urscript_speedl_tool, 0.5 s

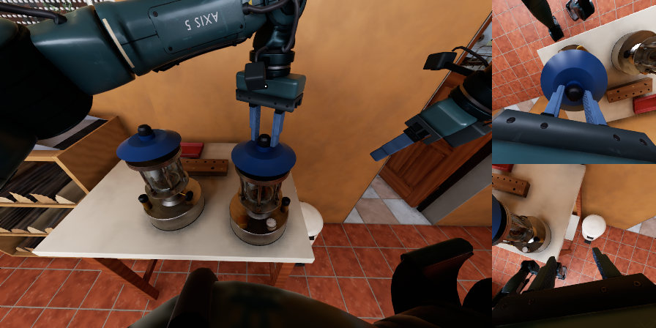R 302 197 283, -20 91 37, 88 0 47, 68. L 40 180 305, 0 100 0, -84 0 55, 36. Base. Camera 489, 0 64 77, 100 0 0

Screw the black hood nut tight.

speedl(in_tool([0.000, 0.000, 0.000, 0.00, 0.00, 0.00]), a=5) # right
rq_move(98) # right
speedl(in_tool([0.000, 0.000, 0.000, 0.00, 0.02, -1.92]), a=5) # left
rq_move(172) # left
set_base([0.000, 0.000, 0.000])
